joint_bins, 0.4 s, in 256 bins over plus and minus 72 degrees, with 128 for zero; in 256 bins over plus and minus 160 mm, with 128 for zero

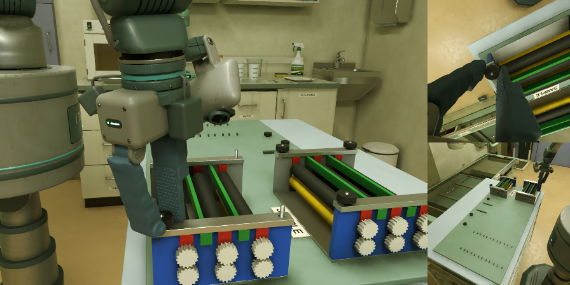R joints 64 55 83 8 44 -25, 334 -557 111, 8 7 -99, 70 71 10, 25. Torso joints 283. Base. Camera 296 -905 296, 24 93 -28, 97 -25 1

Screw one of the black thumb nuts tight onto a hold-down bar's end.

128 128 129 128 127 137 112 128 128 128 128
